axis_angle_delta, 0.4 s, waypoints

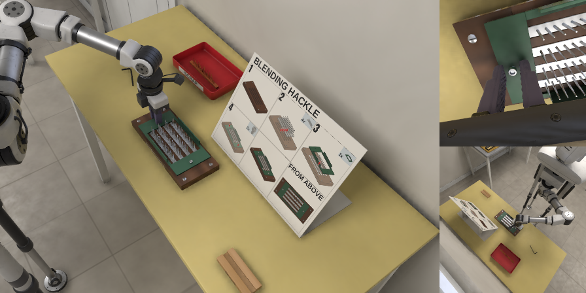R 659 27 45, 0 1 -100, -3 -100 -1, 19. Base. Camera 298 -818 1008, 37 51 -78, 81 -58 0

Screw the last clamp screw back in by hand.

position: 0.0 0.0 0.0; rotation: -0.24 -0.20 -0.95 0.2; gripper: 0.0
base: 0.0 0.0 0.0
